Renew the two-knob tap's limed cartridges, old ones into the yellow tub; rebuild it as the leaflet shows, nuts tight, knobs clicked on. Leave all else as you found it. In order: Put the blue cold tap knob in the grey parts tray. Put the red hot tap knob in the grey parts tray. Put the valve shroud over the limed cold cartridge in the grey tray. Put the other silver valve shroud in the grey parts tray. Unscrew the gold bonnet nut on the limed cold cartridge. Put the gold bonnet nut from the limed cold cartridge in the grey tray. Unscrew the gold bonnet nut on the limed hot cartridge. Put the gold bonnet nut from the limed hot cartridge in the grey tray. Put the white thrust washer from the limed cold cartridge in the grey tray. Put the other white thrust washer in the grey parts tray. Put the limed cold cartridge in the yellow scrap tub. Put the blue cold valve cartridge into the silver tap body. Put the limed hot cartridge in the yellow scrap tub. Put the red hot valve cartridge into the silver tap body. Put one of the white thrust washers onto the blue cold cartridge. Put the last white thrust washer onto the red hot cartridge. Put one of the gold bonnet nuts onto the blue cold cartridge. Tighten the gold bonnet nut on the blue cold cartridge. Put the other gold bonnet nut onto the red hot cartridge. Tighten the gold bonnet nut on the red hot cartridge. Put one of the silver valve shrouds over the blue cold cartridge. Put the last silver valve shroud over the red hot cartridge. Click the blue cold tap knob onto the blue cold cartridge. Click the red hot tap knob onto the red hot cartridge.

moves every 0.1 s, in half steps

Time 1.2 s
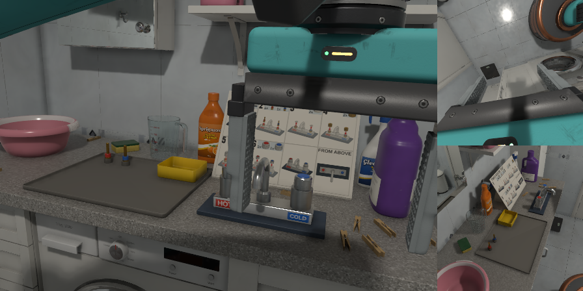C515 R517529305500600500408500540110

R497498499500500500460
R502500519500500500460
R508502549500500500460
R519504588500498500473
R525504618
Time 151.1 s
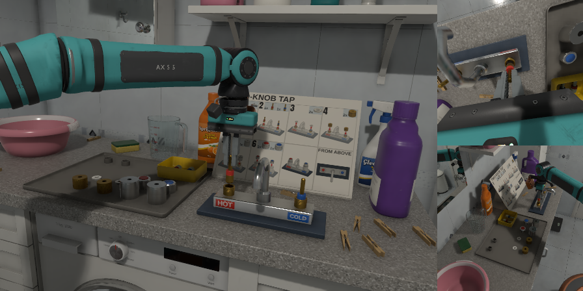C515 R507566446500600500405500532009

R497520497
R496530499
R496534499
R497534499
R497522499
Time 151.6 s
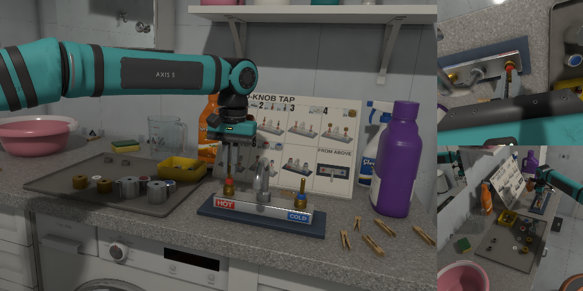C515 R507572446500600500405500532009

hold
hold
hold
R497498499500500500538
R497496499
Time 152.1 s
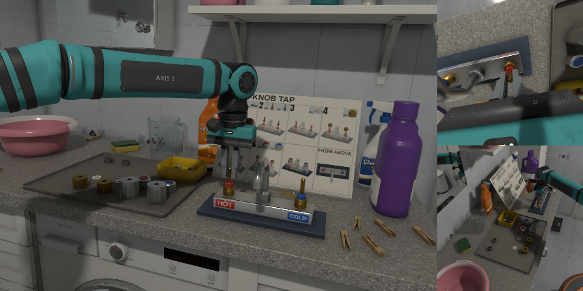C515 R507573446500600500405500532023

hold
hold
R497492499
R497466499
R491438503
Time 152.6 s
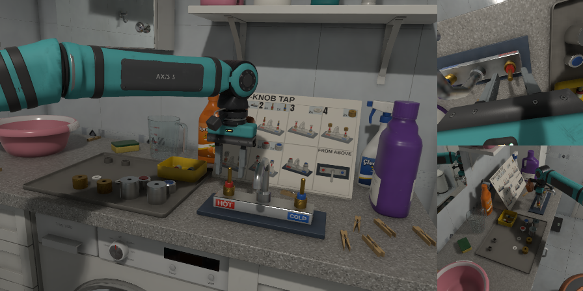C515 R507571446500600500405500532047

R452430520
R408442539
R367472557
R349496565
R342516570
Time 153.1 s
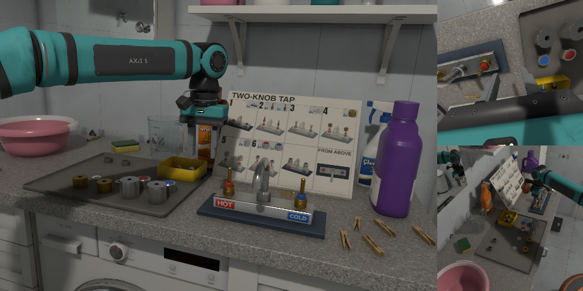C515 R486563455501600500405500532047

R340524570
R338524571
R338526571
R336524571
R338528571
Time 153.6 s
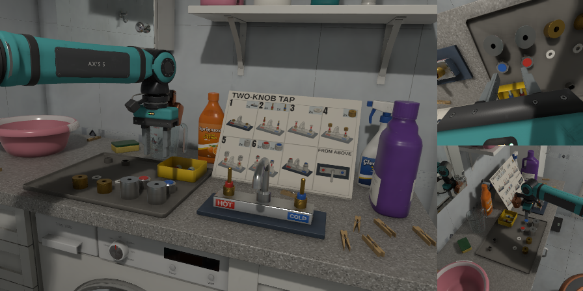C515 R454569470501600500405501532047

R342532570
R353540564
R380548551
R415552537
R454540520
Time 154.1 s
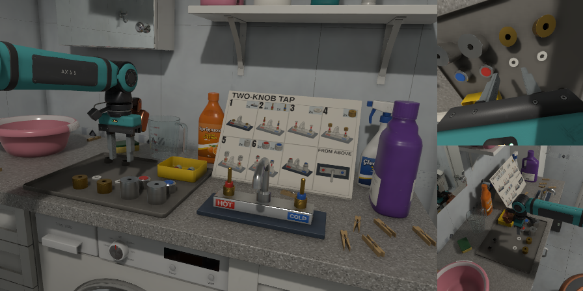C515 R429578481501600500405501532047

hold
hold
hold
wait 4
R501500497
hold
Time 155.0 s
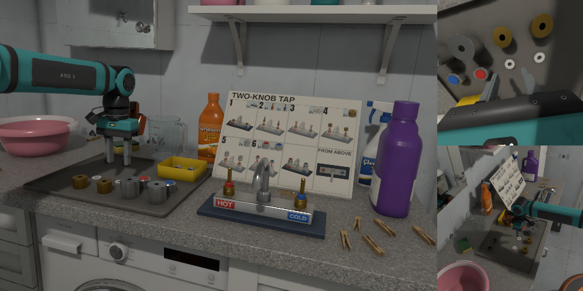C515 R428580482500600500405500532047

hold
hold
hold
R497502499
R499508498
R499524498
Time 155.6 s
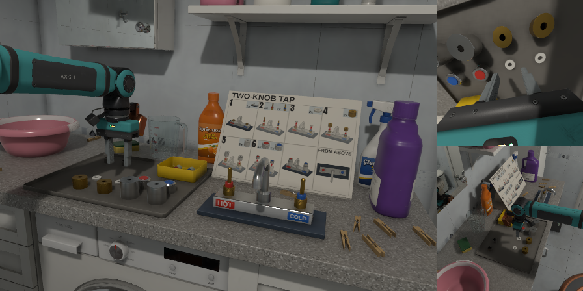C515 R428581482500600500405500532047

R499540498
R499554498
R499560498
R499554498
R499544498
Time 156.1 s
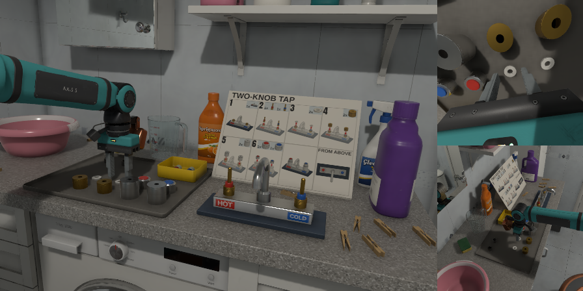C515 R428592482500600500405500532047

R499526498
hold
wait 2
R499498498
hold
R499498498500500500471
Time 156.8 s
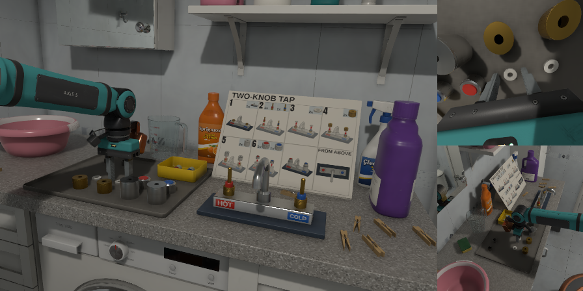C515 R428595482500600500405500532047

hold
hold
hold
R499486498
R497466499
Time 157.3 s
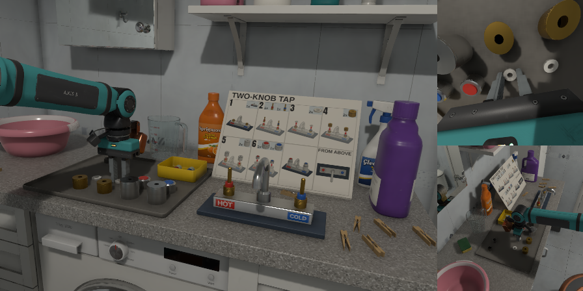C515 R428594482500600500405500532026

R497438499
R497416499
R516400492
R546392478
R583398464
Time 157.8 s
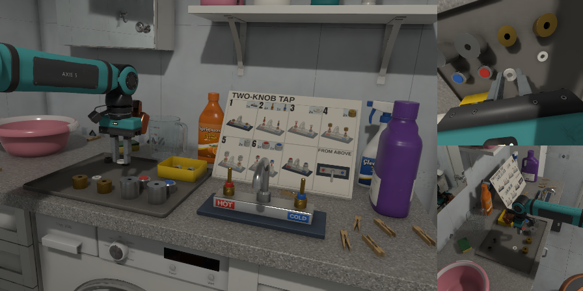C515 R432576480500600500405500532026

R613416452
R633436443
R644450439
R647456436
R649458435
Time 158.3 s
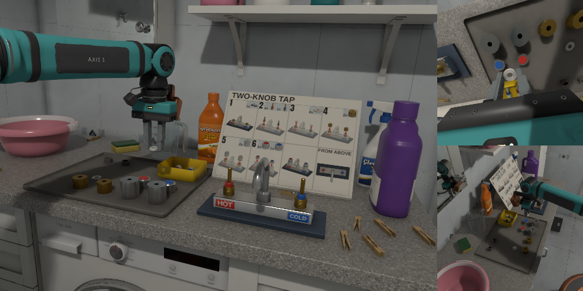C515 R459564469499600501405499532026

R649460435
R649460435
R649460435
R649460435
R650460437
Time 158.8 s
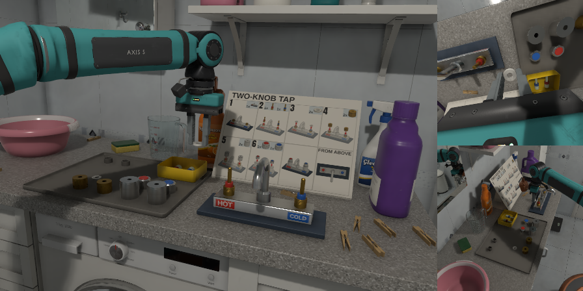C515 R489556457499600501405499532026

R650460437
R650460437
R647460436
R647460436
R647460436
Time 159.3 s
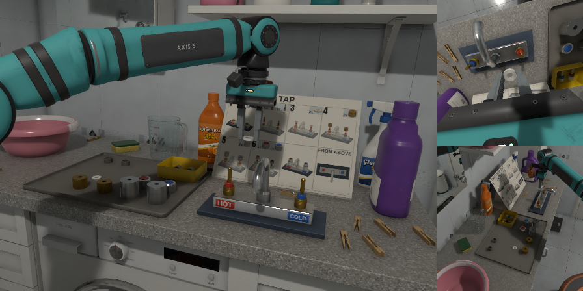C515 R520548444499600501405499532026

R647470436
R646492439
R627530445
R598576459
R561600473
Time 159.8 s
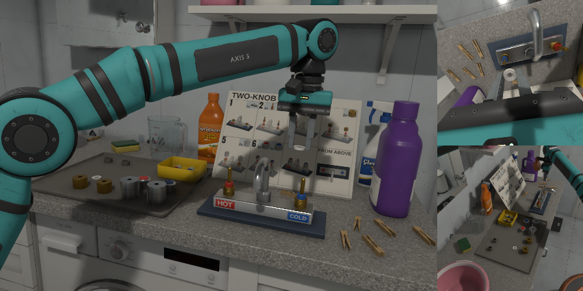C515 R546552433499600500405499532026

R529600486
R509574495
R499542498
hold
R497502499
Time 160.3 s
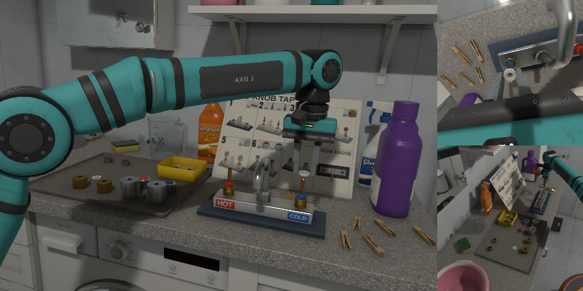C515 R549565432500600500405500532026

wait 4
R496494499
hold
hold
R496496499
hold
hold
R497502499
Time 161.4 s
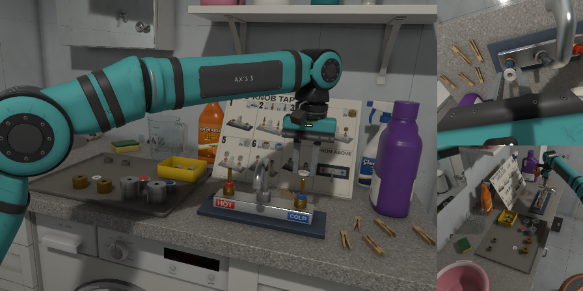C515 R548565432500600500405500532026

R497508497
R497520497
R497532497
R497540499
R497542499
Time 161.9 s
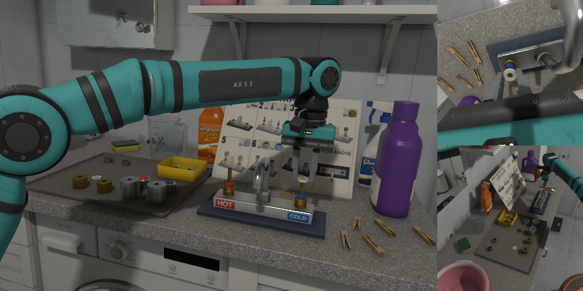C515 R548569432500600500405500532026

R497540499
R497536499
R497524499
hold
hold
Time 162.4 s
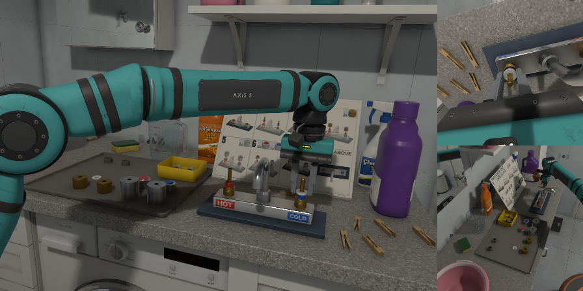C515 R549576432500600500405500532026

hold
R497498499500500500520
hold
R497496499
hold
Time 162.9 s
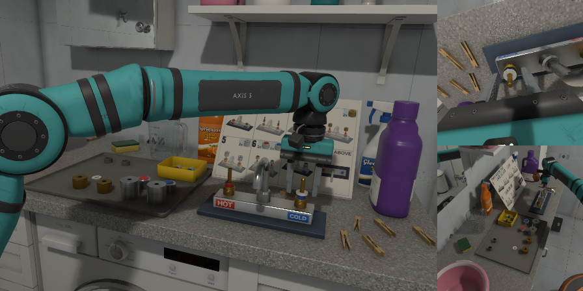C515 R549577432500600500405500532046

R497492499
R497480499
R497462499
R497440499
R496420499
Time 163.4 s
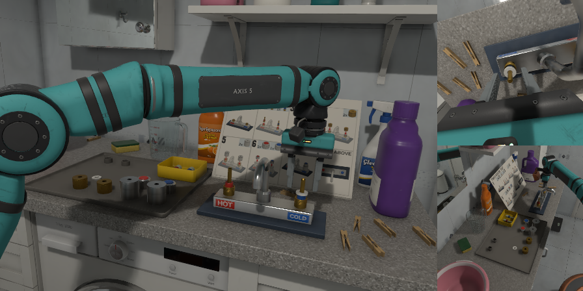C515 R549572432500600500405500532046

R490390501
R477368508
R444370521
R406394536
R371440549
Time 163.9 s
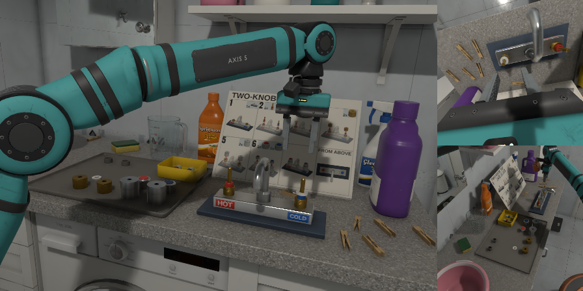C515 R542550435500600500405500532046

R352480556
R345512560
R343526561
R343530561
R343532559
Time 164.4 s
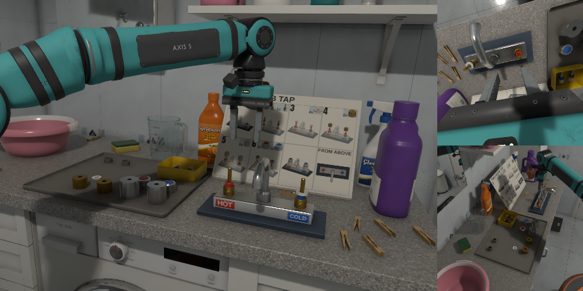C515 R512550447500600500405500532046

R343532559
R343532559
R343532561
R343530561
R343530561
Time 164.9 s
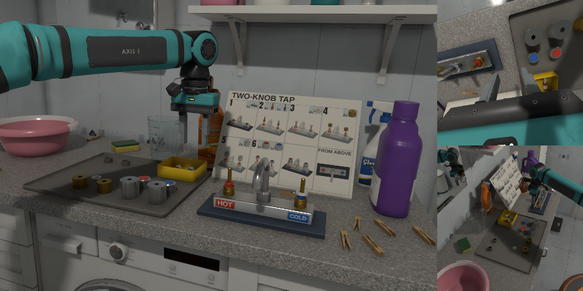C515 R480557459500600500405501532046

R343532561
R343532561
R343532561
R344532563
R344532563
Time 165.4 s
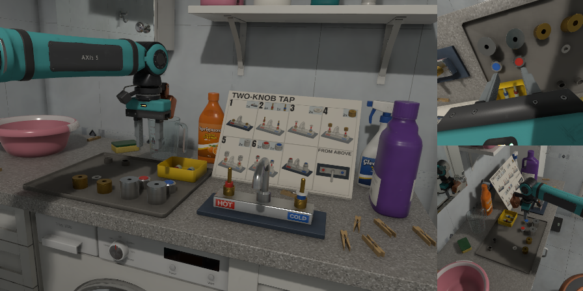C515 R449564472501600500405501532046

R343532561
R345532560
R349538559
R360546555
R389552546
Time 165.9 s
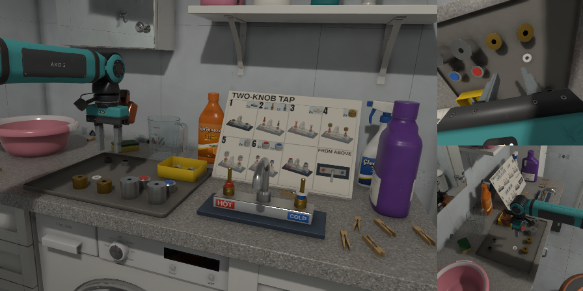C515 R418572484501600500405501532046

R423552530
R459538516
hold
R494506502
hold
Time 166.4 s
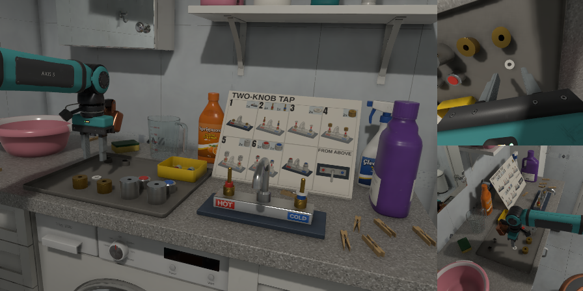C515 R408580488500600500405500532046

hold
hold
hold
R501498497
R503498497
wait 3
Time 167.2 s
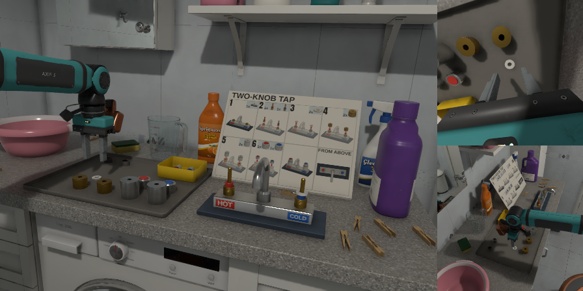C515 R408580488500600500405500532046

hold
R501502497
R501510497
R501526497
R501542497
R501554497
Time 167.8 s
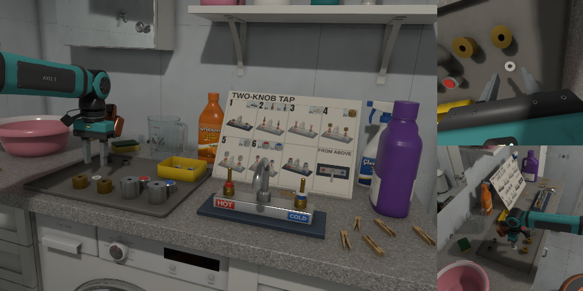C515 R409584488500600500405500532046

R501562497
R499556498
R499546498
R499526498
hold
